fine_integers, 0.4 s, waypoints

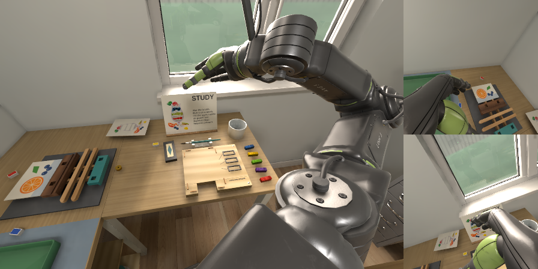R 397 -301 460, 67 50 -54, 57 -82 -6, 96, tips 15 -12 123, 21 106 124, 4 106 125, -13 107 122, -28 104 102. L 479 245 399, 53 -55 -64, -62 -77 16, 96, tips 15 12 123, 21 -106 124, 4 -106 125, -13 -107 122, -28 -104 102. Base. Head -41 43. Camera 91 -55 624, 55 -48 -68, -66 -75 0
39670,-30056,46020,-23960,-7113,-12768,9600,1494,-1205,12306,2112,10564,12424,394,10632,12533,-1255,10667,12163,-2815,10435,10223,47879,24540,39888,24137,-7487,10250,9600,1503,1198,12309,2111,-10564,12424,398,-10618,12530,-1256,-10692,12153,-2815,-10436,10223,0,0,0,-7223,7495

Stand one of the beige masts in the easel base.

39098,-30144,46243,-23923,-7128,-12828,9600,1492,-1200,12307,2112,10562,12425,393,10631,12533,-1256,10666,12164,-2816,10434,10224,47310,24446,40161,24140,-7500,10319,9600,1501,1195,12310,2112,-10563,12425,398,-10616,12531,-1257,-10692,12153,-2816,-10435,10223,3394,-524,-649,-7222,7494
